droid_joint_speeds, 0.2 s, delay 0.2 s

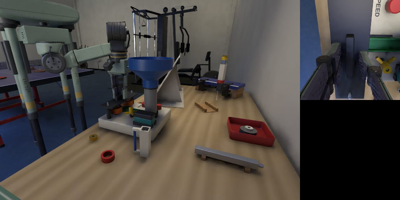R joints -70 102 78 109 75 97 29, 667 110 120, 0 0 -100, 94 34 0, 27. Torso joints 613. Base. Camera 1183 -251 313, -65 68 -34, 73 69 0

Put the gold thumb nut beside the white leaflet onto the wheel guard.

[0.01, 0.05, -0.07, -0.05, -0.07, 0.05, 0.01, 0.77, 0.000, 0.000, 0.000, 0.00]
